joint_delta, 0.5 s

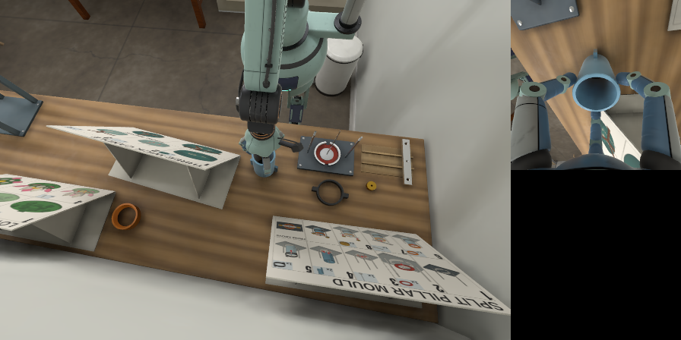R joints 0 20 118 0 34 41, 408 -2 104, 0 0 -100, 75 -66 0, 67, tips 0 -41 147, 36 21 147, -36 21 147. Torso joints 281. Base. Camera 673 51 731, -32 -11 -94, -16 99 -6

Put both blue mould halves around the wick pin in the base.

R500489498500512502483t500509498i487492496m512493497 B500500500
